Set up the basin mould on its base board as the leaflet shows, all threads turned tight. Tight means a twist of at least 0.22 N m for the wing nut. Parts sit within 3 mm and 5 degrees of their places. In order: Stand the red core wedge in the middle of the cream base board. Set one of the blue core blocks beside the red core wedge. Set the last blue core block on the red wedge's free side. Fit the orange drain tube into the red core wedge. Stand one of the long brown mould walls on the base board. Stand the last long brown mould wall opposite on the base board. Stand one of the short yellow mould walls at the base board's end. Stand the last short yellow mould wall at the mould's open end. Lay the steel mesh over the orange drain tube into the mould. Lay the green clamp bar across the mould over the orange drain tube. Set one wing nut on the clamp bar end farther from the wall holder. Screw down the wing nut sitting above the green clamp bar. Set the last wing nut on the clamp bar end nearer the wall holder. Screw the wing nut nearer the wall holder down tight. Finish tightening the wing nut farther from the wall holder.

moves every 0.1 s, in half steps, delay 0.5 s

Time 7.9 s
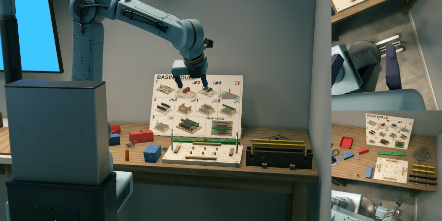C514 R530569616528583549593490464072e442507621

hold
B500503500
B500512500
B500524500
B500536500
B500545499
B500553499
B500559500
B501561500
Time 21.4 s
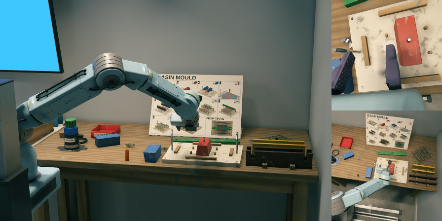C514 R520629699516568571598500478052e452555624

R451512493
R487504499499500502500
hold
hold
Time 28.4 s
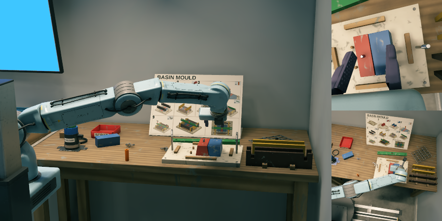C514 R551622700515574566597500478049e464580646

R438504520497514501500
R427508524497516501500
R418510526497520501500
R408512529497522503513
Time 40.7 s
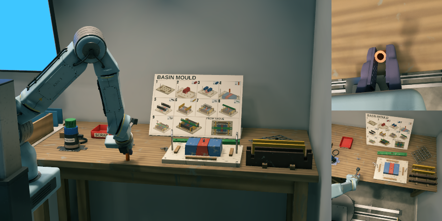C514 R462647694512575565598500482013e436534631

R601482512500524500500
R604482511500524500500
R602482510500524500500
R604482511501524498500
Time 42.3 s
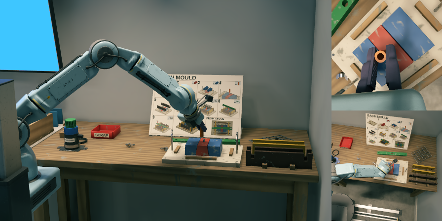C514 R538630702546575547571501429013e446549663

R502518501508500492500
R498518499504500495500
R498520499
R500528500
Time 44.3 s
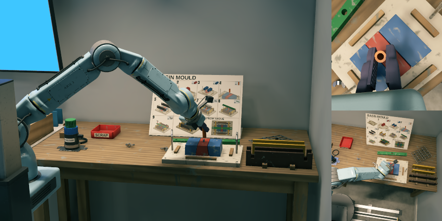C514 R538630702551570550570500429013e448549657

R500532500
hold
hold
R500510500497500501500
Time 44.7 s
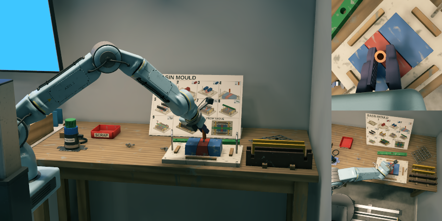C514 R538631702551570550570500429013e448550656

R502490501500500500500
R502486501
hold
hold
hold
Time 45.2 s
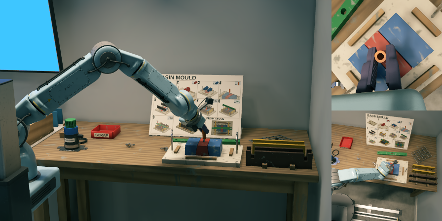C514 R538631702551569551570500429013e448550656

R498508499497500501500
R498516499495500502500
R500518500
R500518500
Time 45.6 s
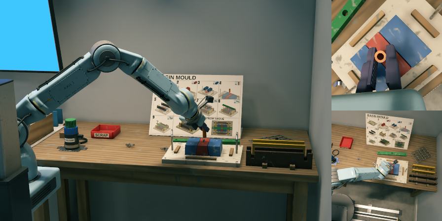C514 R539630702551569551570500429013e448549656

R500524500
R500530500
R500532500
hold
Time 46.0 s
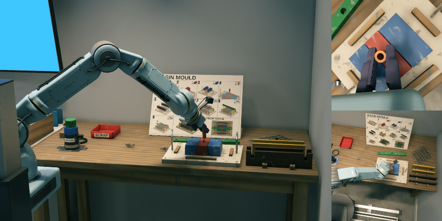C514 R538632702550571549570499429013e448550657

hold
R500510500499500502500
R500490500500500500500
R500486500
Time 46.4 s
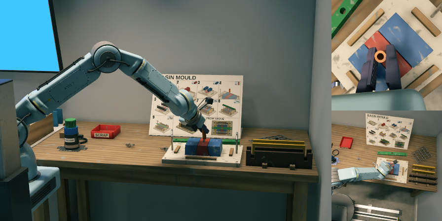C514 R538631702551570550570499429013e448550656

hold
hold
hold
R500502500498500504500
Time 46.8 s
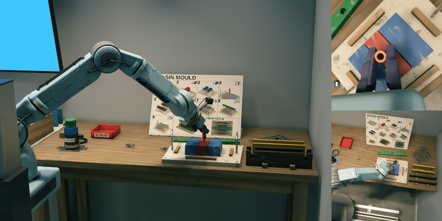C514 R538631702551570550570500429013e448549656

R500504500495500507500
R500504500492498508500
R500504500494498508500
R500502500496500505500
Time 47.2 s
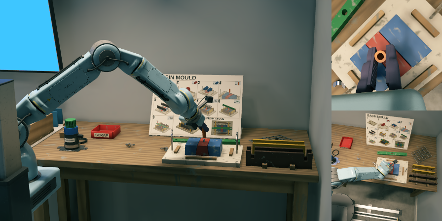C514 R538630702551570550570500429013e447549656

hold
hold
hold
R501504498
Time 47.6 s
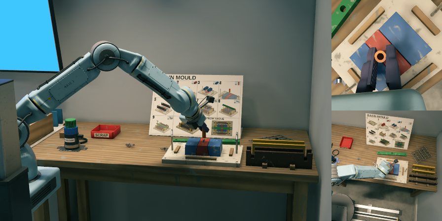C514 R538630702547574548571501430013e447550662

R501506498502500501500
R501512498
R500516500
R499518502
R500516500
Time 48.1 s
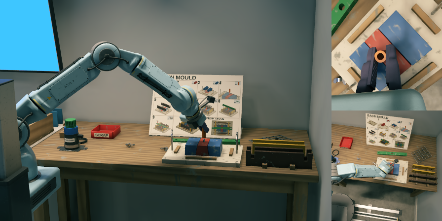C514 R538631702547575547571500429013e447550663

R500510500
hold
hold
R500502500500500500510
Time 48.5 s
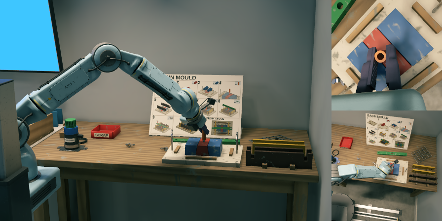C514 R538633702546575548571501429013e448551662

hold
hold
hold
R501490498
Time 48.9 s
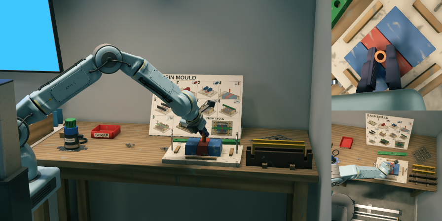C514 R538635702547575548571501429013e448552661

R503472497
R503454497
R503444499
R503454499
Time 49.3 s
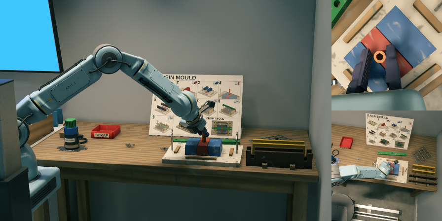C514 R538635702547575548571501429023e448552661

R501478498
hold
hold
B500499500
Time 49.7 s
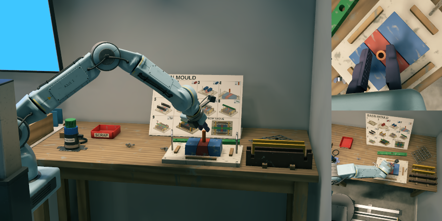C514 R539626702546575548571501429023e445548663

B500494500
B500484500
B500473500
B500463500
B500454500
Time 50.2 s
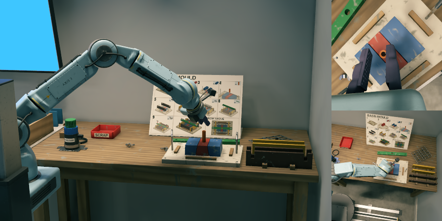C514 R539623701546575548571501429023e445547663

R502500501 B500446500
B500441499
B500438499
B500436500
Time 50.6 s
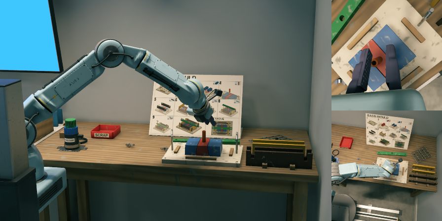C514 R549624699547575548571501429023e455547661

B500437500
B500439500
B500443500
B500451500
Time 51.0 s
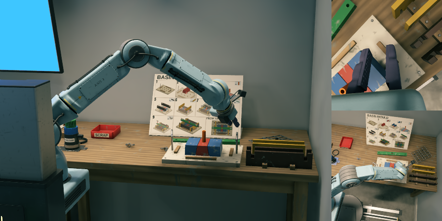C514 R574623694547575548571501429023e479547656

B500458500
B500466499
B500477499
B500489500
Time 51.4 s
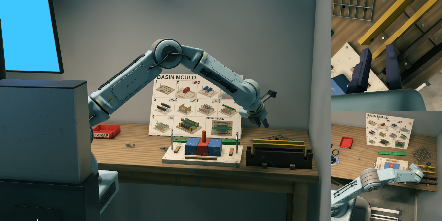C514 R601624688546575547571501429023e506547650

hold
hold
hold
hold
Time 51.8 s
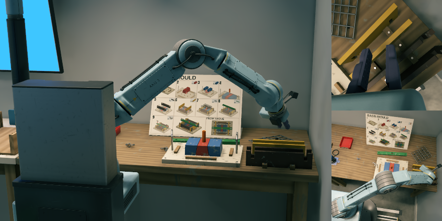C514 R616624684546575547571501429023e521547646

hold
R484504496500516500523
R467508491500532500500
R459508489500538500500
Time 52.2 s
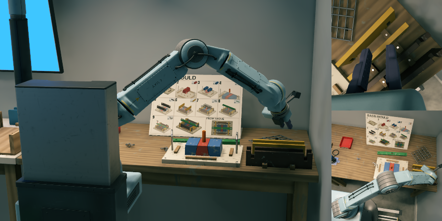C514 R616623684547575547571501429023e521547646

R462510488500538500500
R462510488500538500500
R460508488500538500500
R460510488499538502500
R461510490499538502500
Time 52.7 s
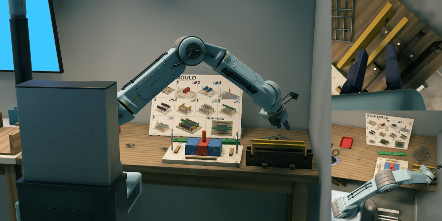C514 R611625683553575540559501419042e516542649

R461512490498538499500
R460512488498538499500
R462512488499534502500
R462510493500532500500
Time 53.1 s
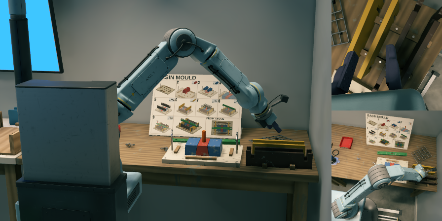C514 R603627680562575524534501406046e508537655

R462510488498534499500
R462508488498536499500
R471506497498526499500
R488502497500512500500
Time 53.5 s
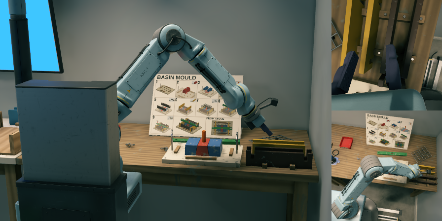C514 R594629678566575505507501400046e497539673

hold
hold
hold
R500500500
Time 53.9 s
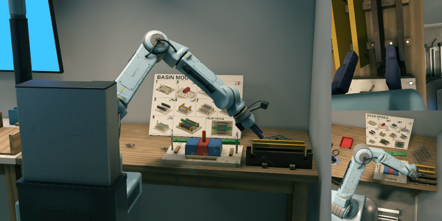C514 R586631676565575488482501402046e484550695

hold
R497500501
hold
hold
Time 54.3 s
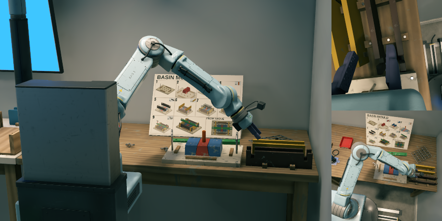C514 R586631675564575487479501402046e484551696

hold
R534512501500500500478
R570522503
R585528503
R579528502
R558534502
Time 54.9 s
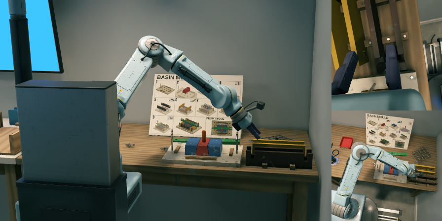C514 R585631675564575487479501402046e484551696

R533540503e528548505
R514538504e514538508
R504532502
R500516500
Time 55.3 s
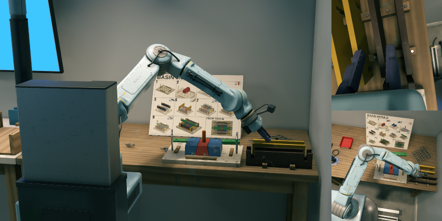C514 R599636676564576487479501402024e496564697

hold
R499500502
hold
R500500500500500500476
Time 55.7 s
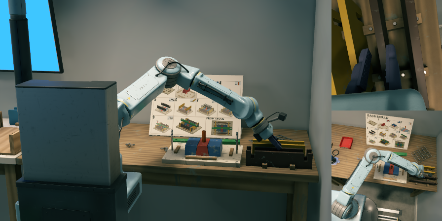C514 R606645677564576487479501402024e501572698

R500500500
hold
hold
hold
hold
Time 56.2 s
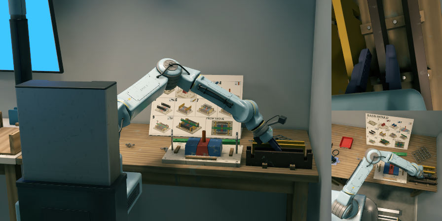C514 R606646677564575487479501402024e501573698

R500494500
R500464500
R500430500
R498412499
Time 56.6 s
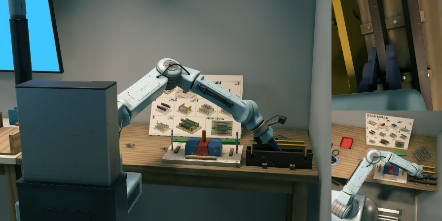C514 R606646677564575487479501402011e501573698

R497416501
R491414507
R477422514e463484517
R452436532e441492534
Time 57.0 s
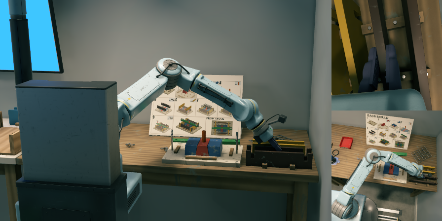C514 R606641677564575487479501402011e499569698

R429458546e420502547
R414478555e408506549
R409498558e406520550
R406504559e402532548
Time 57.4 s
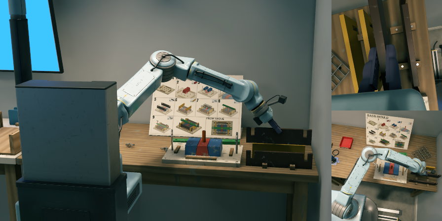C514 R604622678564575487479501402011e492563699

R408504559e401542546
R408506559e403550542
R407506561e402562537
R408506559e405570532
